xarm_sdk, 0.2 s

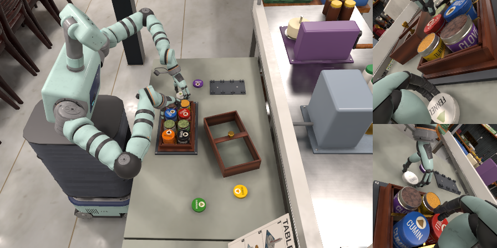R 467 -56 893, 2 1 -100, 70 71 2, 77, tips 13 -4 105, 20 88 105, 5 83 105. L 504 131 815, 0 0 -100, -70 71 0, 49, tips 13 -9 104, 20 -69 105, 6 -70 105. Base. Camera 617 -945 1873, -6 64 -77, 100 3 -5
right.set_servo_cartesian([466.8, -56.2, 893.3, 179.0, 0.3, 135.2])
right.set_gripper_position(810)
right.move_thumb(12.6, -4.2, 104.6)
right.move_index(20.0, 87.6, 104.8)
right.move_middle(5.2, 82.8, 105.4)
left.set_servo_cartesian([503.6, 130.7, 814.7, 179.9, 0.0, -135.3])
left.set_gripper_position(513)
left.move_thumb(13.0, -8.7, 104.3)
left.move_index(19.8, -69.5, 105.4)
left.move_middle(5.5, -70.4, 104.9)
base.move(0.0, 0.0, 0.0)

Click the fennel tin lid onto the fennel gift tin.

right.set_servo_cartesian([480.2, -97.2, 902.8, 179.0, 0.2, 135.2])
right.set_gripper_position(799)
right.move_thumb(12.7, -3.1, 104.5)
right.move_index(19.6, 88.5, 104.6)
right.move_middle(5.3, 82.2, 105.4)
left.set_servo_cartesian([503.6, 130.4, 814.6, 179.9, 0.1, -135.3])
left.set_gripper_position(333)
left.move_thumb(16.0, -46.7, 93.3)
left.move_index(18.8, -50.5, 102.4)
left.move_middle(4.5, -53.4, 100.9)
base.move(-0.2, 0.0, 0.0)
